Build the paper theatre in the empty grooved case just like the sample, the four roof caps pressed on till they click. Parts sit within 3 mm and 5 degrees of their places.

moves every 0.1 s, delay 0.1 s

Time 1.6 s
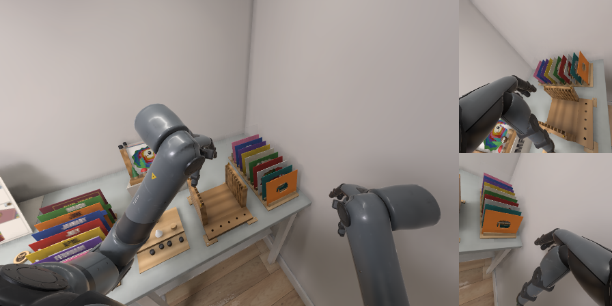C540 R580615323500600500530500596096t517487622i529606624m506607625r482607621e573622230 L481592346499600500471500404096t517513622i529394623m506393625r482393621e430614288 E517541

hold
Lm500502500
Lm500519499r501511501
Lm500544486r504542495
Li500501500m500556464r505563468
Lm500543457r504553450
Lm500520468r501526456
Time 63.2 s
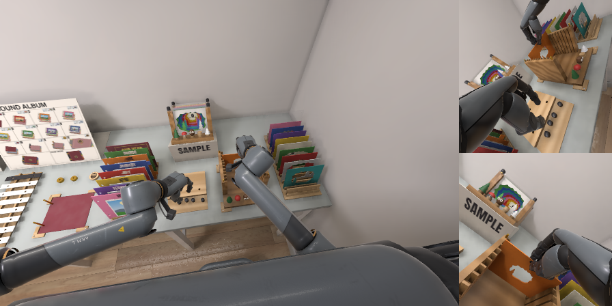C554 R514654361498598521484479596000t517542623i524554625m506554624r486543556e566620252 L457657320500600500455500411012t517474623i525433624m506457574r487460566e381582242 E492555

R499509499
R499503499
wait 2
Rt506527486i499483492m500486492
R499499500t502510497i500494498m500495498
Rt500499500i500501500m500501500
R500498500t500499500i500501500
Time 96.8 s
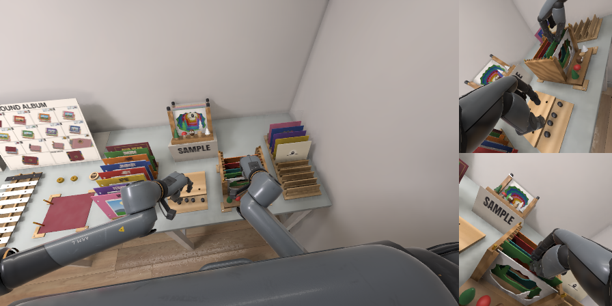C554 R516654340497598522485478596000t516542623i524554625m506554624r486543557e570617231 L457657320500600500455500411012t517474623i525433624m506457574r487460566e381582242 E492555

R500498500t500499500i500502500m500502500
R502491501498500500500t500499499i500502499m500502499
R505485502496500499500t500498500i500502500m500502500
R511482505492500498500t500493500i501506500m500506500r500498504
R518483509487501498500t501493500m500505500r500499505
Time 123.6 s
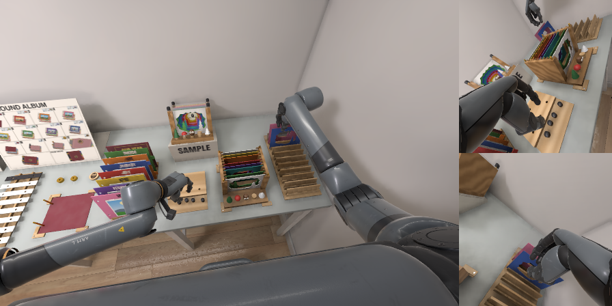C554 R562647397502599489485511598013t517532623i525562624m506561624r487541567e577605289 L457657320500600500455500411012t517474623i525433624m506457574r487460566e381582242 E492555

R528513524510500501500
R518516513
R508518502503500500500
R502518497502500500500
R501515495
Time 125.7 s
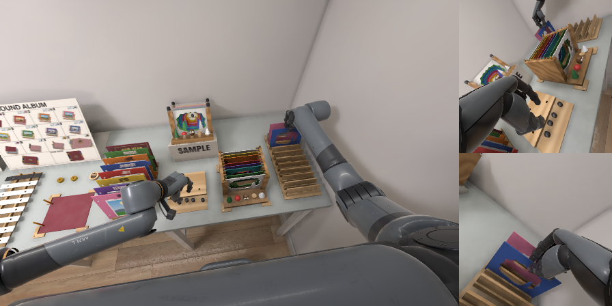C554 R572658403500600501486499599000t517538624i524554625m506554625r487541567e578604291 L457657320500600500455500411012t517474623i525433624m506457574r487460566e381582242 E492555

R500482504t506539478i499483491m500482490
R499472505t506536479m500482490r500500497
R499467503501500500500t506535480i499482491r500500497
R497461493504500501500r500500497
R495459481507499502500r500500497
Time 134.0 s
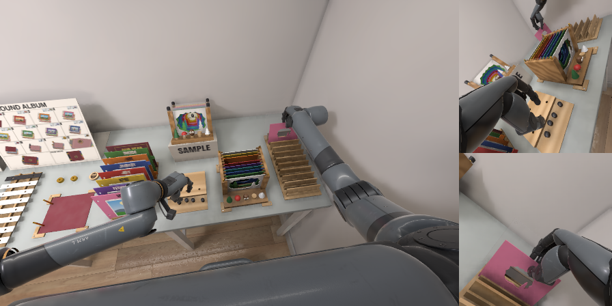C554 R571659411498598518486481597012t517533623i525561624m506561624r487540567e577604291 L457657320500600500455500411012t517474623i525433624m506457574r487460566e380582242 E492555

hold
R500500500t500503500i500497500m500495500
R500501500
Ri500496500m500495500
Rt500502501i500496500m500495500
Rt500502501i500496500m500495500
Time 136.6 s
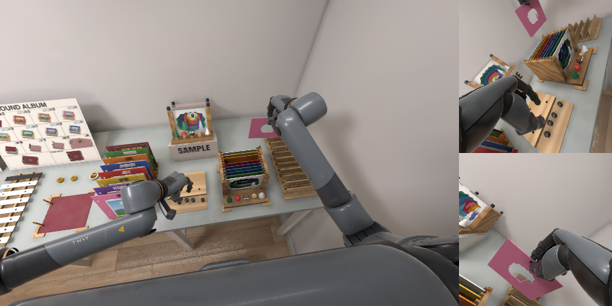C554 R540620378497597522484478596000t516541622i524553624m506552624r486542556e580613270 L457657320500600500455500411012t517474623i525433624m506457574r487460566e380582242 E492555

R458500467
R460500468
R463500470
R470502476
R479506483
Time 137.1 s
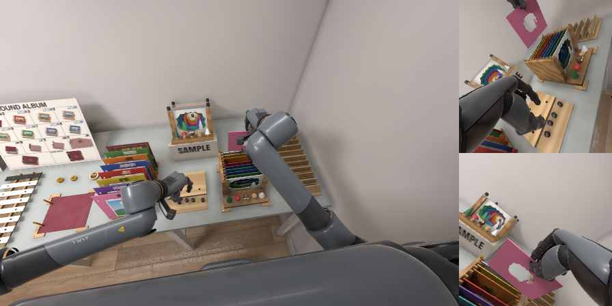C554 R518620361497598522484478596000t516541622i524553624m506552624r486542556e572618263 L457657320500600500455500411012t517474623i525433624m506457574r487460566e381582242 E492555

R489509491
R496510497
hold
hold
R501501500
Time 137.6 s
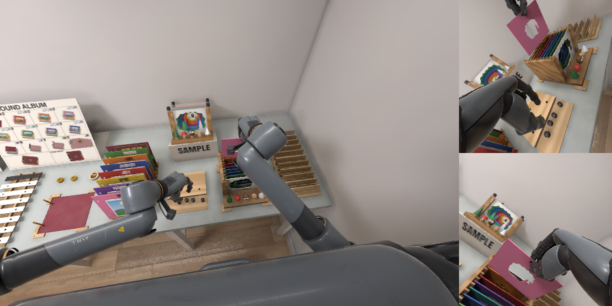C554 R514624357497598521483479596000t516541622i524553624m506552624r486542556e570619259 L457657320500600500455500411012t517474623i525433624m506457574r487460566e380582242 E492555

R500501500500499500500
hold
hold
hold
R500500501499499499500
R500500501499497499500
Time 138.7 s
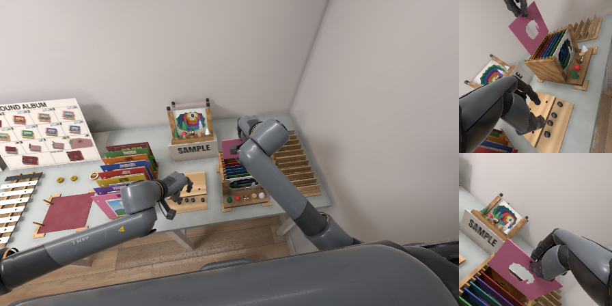C554 R514625358498598519476481595000t516541622i524553624m506552624r486542556e571618261 L457657320500600500455500411012t517474623i525433624m506457574r487460566e380582242 E492555

hold
R500500500
hold
hold
R500500499
hold
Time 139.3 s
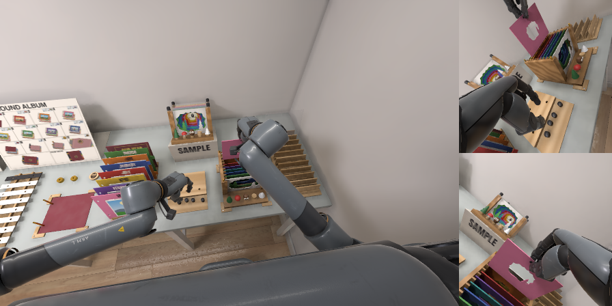C554 R514626358498598519476481595000t516541622i524553624m506552624r486542556e572618261 L457657320500600500455500411012t517474623i525433624m506457574r487460566e380582242 E492555

hold
R500504500
R500509500
R500513499
R500515499
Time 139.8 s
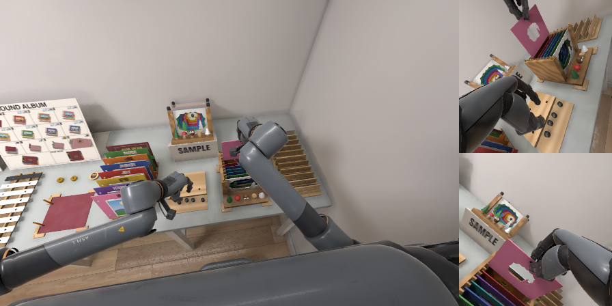C554 R514628358498598519476481595000t516541622i524553624m506552624r486542556e572618260 L457657320500600500455500411012t517474623i525433624m506457574r487460566e381582242 E492555

R500521500
R500525500
R500532500
R500535500
R500532500
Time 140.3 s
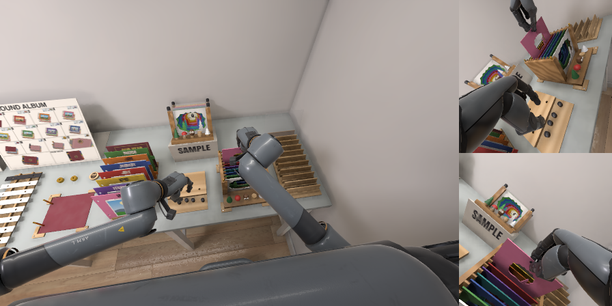C554 R514640358498598519476481595000t516541622i524553624m506552624r486542556e572618256 L457657320500600500455500411012t517474623i525433624m506457574r487460566e381582242 E492555

R500526499
R499520500
R499515500500499500500
R500508500
hold
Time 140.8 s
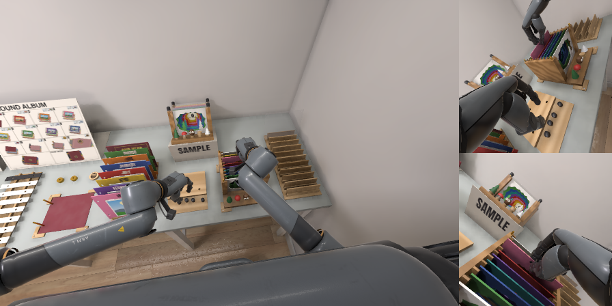C554 R514653358498598519476481595000t516541622i524553624m506552624r486542556e572619253 L457657320500600500455500411012t517474623i525433624m506457574r487460566e380582242 E492555

hold
Rt507534481i499482491r500501500
Rt505527487i499486494m500486492
Rt502510497i500495498m500495498r500500501
R500499500t499500500i500501500m500501500r500499500
Rt500499500i500501500m500501500
R500498500t500499500i500502500m500502500
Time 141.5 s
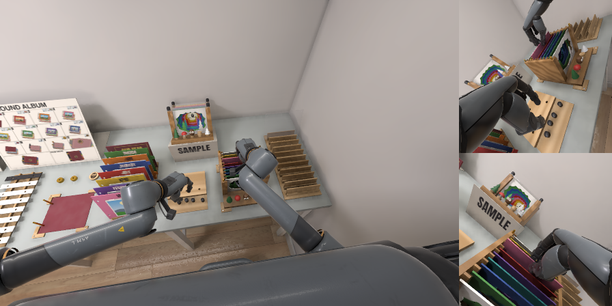C554 R514654358498598519475481595000t517539623i524555624m506553624r486542557e572619253 L457657320500600500455500411012t517474623i525433624m506457574r487460566e380582242 E492555

R502492500499500500500t500498499i500502499m500502499
R505484502t500495500i501506500m500507500r500500502
R514480508497501500500t500492500i501508500m500509500r500499505
R524480516495502500500t500494501i501506501r500500506e513494520
R529485528496502500500r500499505
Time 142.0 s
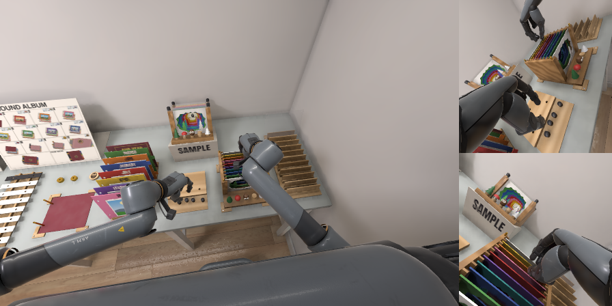C554 R518647360498599516476484596012t517532623i525562624m506561624r487541560e573618255 L457657320500600500455500411012t517474623i525433624m506457574r487460566e381582243 E492555

R530492538499503500500r500499505
R530497542500504500500r500499504
R530497542500504500500
R530497542500503500500
R530497542499503500500r500500501
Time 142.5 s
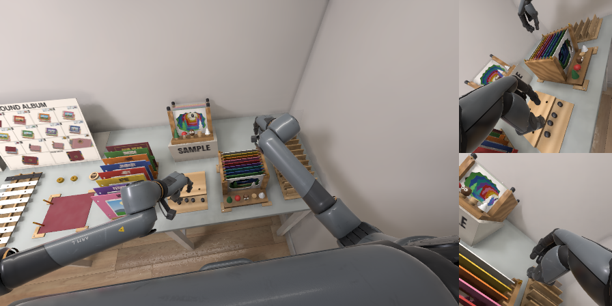C554 R534643381498599513482486597016t516530624i525564625m506563624r487540566e578614269 L457657320500600500455500411012t517474623i525433624m506457574r487460566e381582242 E492555

R531498542498502500500
R531499542497501499500
R532500541496501499500
R532499540494501499500
R532499540494500499500
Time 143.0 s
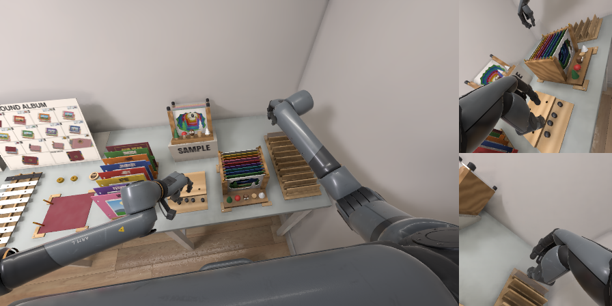C554 R551642403499600507485493599016t517530624i525564625m506563624r487540567e578605287 L457657320500600500455500411012t517474623i525433624m506457574r487460566e380582242 E492555

R532499541494500498500
R530500538494500498500
R527501534495500498500
R520507521497500499500
R512514509498500499500
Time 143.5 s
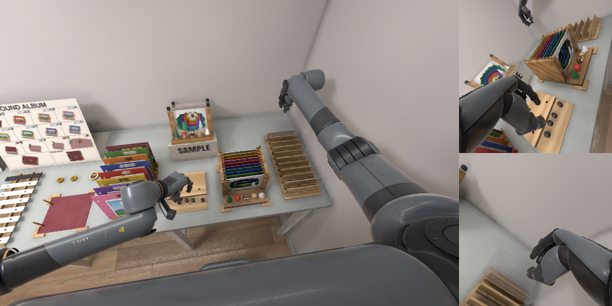C554 R567642422500600496485504599016t517530624i525564625m506563624r487540567e571586310 L457657320500600500455500411012t517474623i525433624m506457574r487460566e380582242 E492555

R506519500
R503516497
R501511497
R500505499
hold
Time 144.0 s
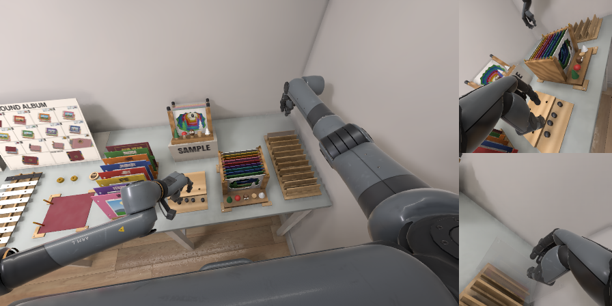C554 R569650422501600494485506599016t517530624i525563625m506563624r487540567e566581315 L457657320500600500455500411012t517474623i525433624m506457574r487460566e380582242 E492555

hold
hold
R500500499
hold
hold
R500502500t500502500i500499500m500499500
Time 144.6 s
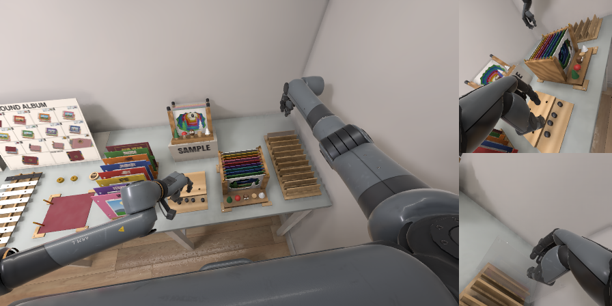C554 R569650422501600495485506599016t517530624i525564625m506563624r487540567e566581315 L457657320500600500455500411012t517474623i525433624m506457574r487460566e381582242 E492555

R500503500t500505500i500495500m500496500
R499502500t500505500
Rt500505500i500495500m500495500
Rt500505500i500495500m500495500
Rt500505500i500495500m500495500
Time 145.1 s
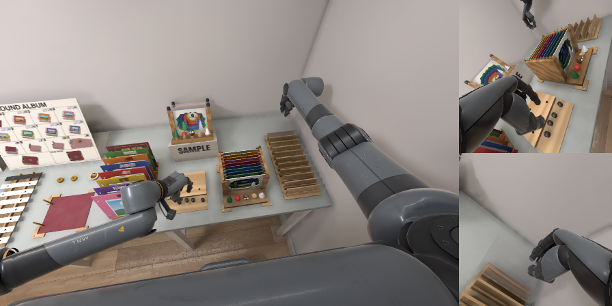C554 R569651422501600494485506599007t517535624i525559625m506559624r487540567e565581315 L457657320500600500455500411012t517474623i525433624m506457574r487460566e381582242 E492555

Rt500505500i499495500m500495500
Rt500502500i500499500m500499500
Rt502516494i499492497m500494497r500500498
Rt504530485i499485493m500487492r500500497
Rt506538477i498480489m500482488
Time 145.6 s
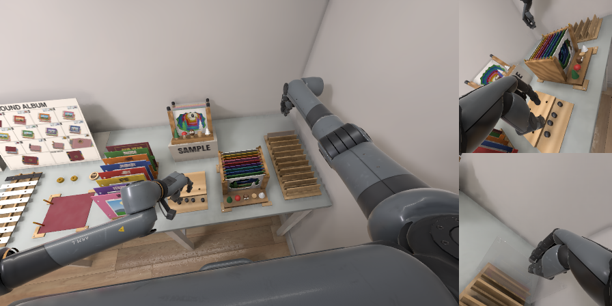C554 R569651422501600495485506599000t516539624i524555625m506556625r487540566e565581315 L457657320500600500455500411012t517474623i525433624m506457574r487460566e381582242 E492555

Rm500482489r500500497
Rt507537479i498479490m500481489r500500497
R500498500
R500494502r500500497
R500488503
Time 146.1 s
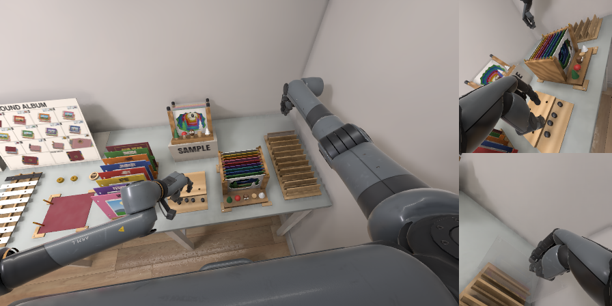C554 R569651422501600494485506599000t516541623i524555625m506555624r487541561e565581315 L457657320500600500455500411012t517474623i525433624m506457574r487460566e381582242 E492555

R499479506
R498473506r500501497
R496467504e512497500
R493467498499500501500
R487469486
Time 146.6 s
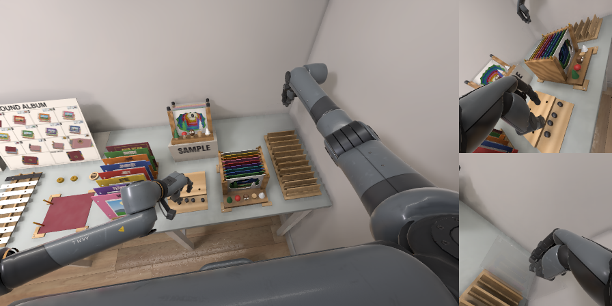C554 R568638425501600495485506599000t516541623i524555625m506555624r487541557e568579315 L457658320500600500455500411012t517474623i525433624m506457574r487460566e381583242 E492555

R483470474500500500500r500501499
R480470466500498497500e521526474
R477468464500494494500e515520479
R476468464501491491500e513513484
R476469466501489489500
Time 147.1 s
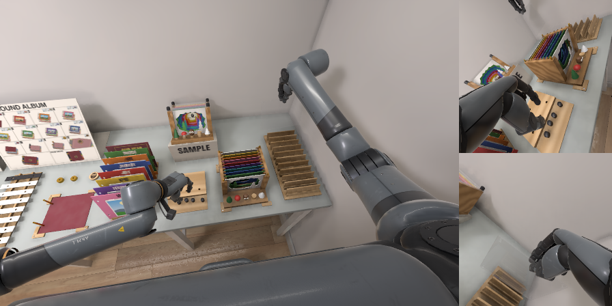C554 R558621410507600496480505598000t516541623i524555625m506555624r486542556e579590305 L457657320500600500455500411012t517474623i525433624m506457574r487460566e380582242 E492555

R476470466500488488500
R477470466500488487500
R478472467500488488500
R478472469501488489500
R482477474500490490500
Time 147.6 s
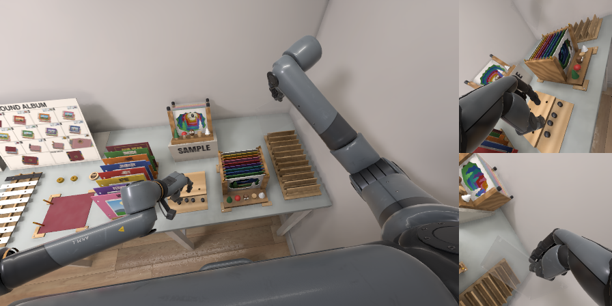C554 R546605392529596503461510592000t516541623i524555625m506555624r486542556e584592300 L457657320500600500455500411012t517474623i525433624m506457574r487460566e380582242 E492555

R486482480500492492500
R491489488500495495500
hold
hold
hold
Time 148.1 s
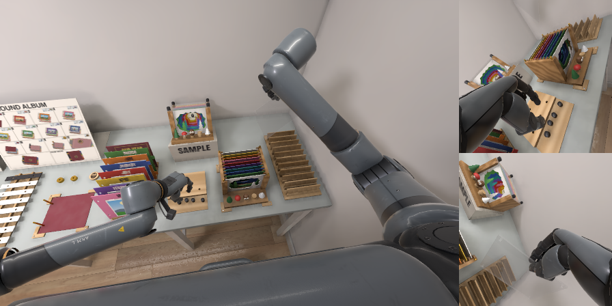C554 R541599385538592507453513587000t516541623i524555625m506555624r486542556e586591300 L457657320500600500455500411012t517474623i525433624m506457574r487460566e381582242 E492555

hold
R500500499499500500500
R501503499498498499500
R503509498497495498500e500503497
R505515497496492497500e499507494
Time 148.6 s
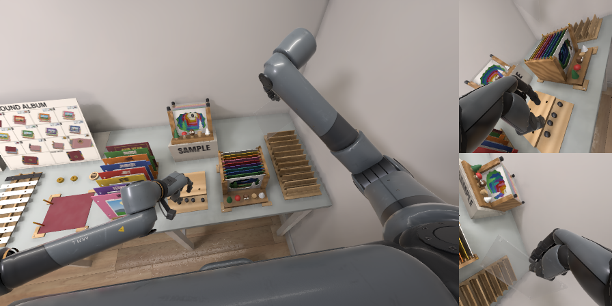C554 R542600385539592506451515586000t516541623i524555625m506555624r486542556e586591300 L457657320500600500455500411012t517474623i525433624m506457574r487460566e381582242 E492555

R507519496494489496500e499508493
R507522494493486494500e498508494
R507526492491482491500e498508493
R506527490490478489500e497507494
R506528487489474487500e497507495
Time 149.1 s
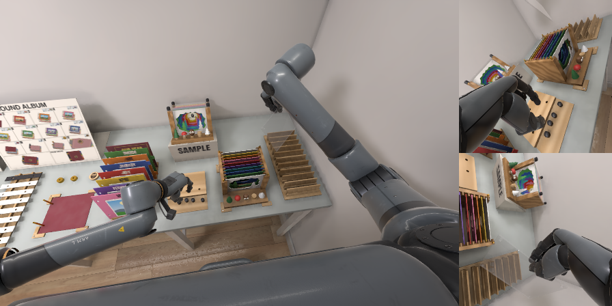C554 R546612382548588505434532568000t516541623i524555625m506555624r486542556e585595297 L457657320500600500455500411012t517474623i525433624m506457574r487460566e380583242 E492555

R504529484489470483500e497507495
R502527482490466479500t508536479i498478489e496507494
R498526479492462475500e497509491
R494525476495458472500e498513485
R490523473500456470500e501517477
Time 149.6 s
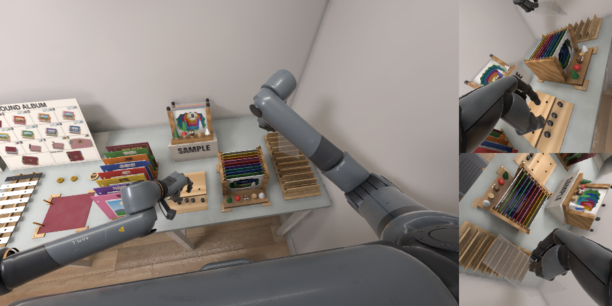C554 R547627373568567529427568513000t517540623i524555625m506554624r486542556e583599293 L457658320500600500455500411012t517474623i525433624m506457574r487460566e380582242 E492555

R486520470504456471500e504519469
R483517469508459474500e506519462
R482513469511463478500e508517459
R481511470512467481500e510513457
R480508470513471485500e510509457
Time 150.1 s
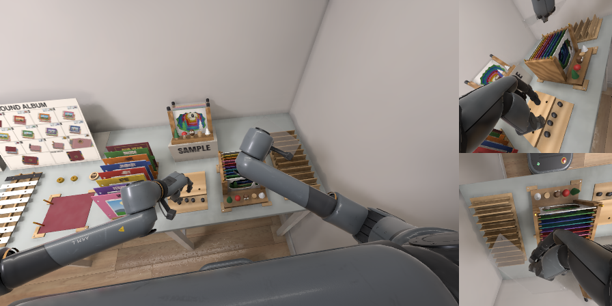C554 R539635359549529582471594483000t517540623i524555625m506553624r486542556e586608276 L457657320500600500455500411012t517474623i525433624m506457574r487460566e381582242 E492555

R478506470513473488500e511506456
R478505469513475490500e511503458
R479503470512478492500e511500462
R479502471511480494500e510497466
R481501473510482496500e509496470
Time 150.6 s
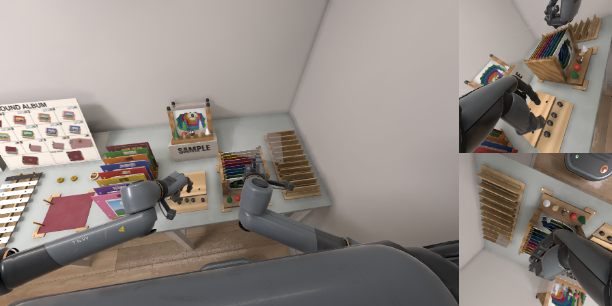C554 R526637344509503600496600497000t517540623i524555625m506553624r486542556e591611254 L457657320500600500455500411012t517474623i525433624m506457574r487460566e381582242 E492555

R483500477508485497500e508495476
R486500481506489498500e506496482
R490500486505492499500t507537479m500484490e504496487
R494500491503495500500e503498492
R498499497502498500500
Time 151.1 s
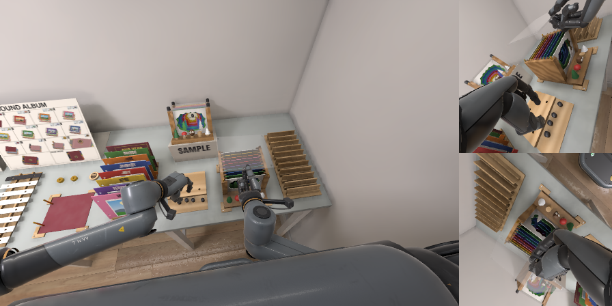C554 R517637333486492599499600508000t517540623i524554625m506553623r486542556e594609242 L457658320500600500455500411012t517474623i525433624m506457574r487460566e381583242 E492555

hold
R500500500
hold
Li500499500
R500505500500500499500 L502503501500502500500t500499500i500500501
R501513501499500497500 L505507503500505500500t501491498i500508498m500500499r500500499
